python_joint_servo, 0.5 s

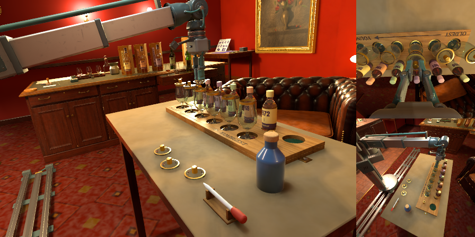R joints 53 99 210 208 0 -99 0, 569 -694 179, 0 0 -100, 80 60 0, 13. Torso joints 575. Base. Camera -310 -791 309, 93 21 -31, 19 -98 -9
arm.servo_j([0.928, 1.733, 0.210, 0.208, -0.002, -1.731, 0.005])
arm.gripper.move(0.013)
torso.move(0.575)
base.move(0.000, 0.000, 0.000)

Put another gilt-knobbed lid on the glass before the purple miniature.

arm.servo_j([0.928, 1.709, 0.209, 0.207, -0.002, -1.707, 0.005])
arm.gripper.move(0.000)
